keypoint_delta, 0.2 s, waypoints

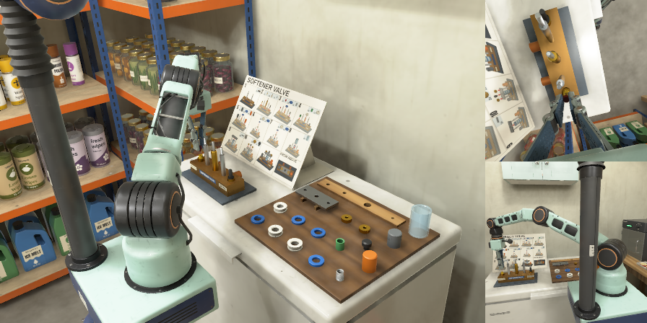R -192 666 1421, 0 100 0, -81 0 -59, 13. Base. Camera 784, -3 46 89, 100 7 0

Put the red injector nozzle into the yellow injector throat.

R500508500490501491511501507 B500500500
